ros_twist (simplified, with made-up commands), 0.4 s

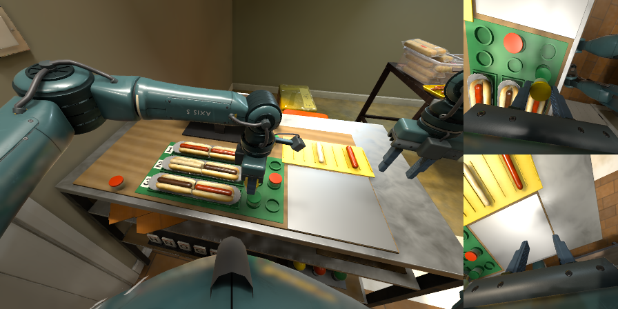R 400 -401 148, -1 0 -100, -38 -92 0, 48. L 397 -54 99, 0 0 -100, -98 22 0, 39. Base. Head 0 44. Camera 111 0 477, 72 0 -70, 0 -100 0

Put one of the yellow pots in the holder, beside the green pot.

right_twist: {linear: {x: 0.000, y: 0.000, z: 0.000}, angular: {x: 0.00, y: 0.00, z: 0.00}}
right_gripper: {position: 0.048}
left_twist: {linear: {x: -0.040, y: -0.137, z: -0.058}, angular: {x: 0.00, y: 0.00, z: 0.00}}
left_gripper: {position: 0.038}
cmd_vel: {linear: {x: 0.000, y: 0.000}, angular: {z: 0.000}}
head: {pan: 0.00, tilt: 0.00}
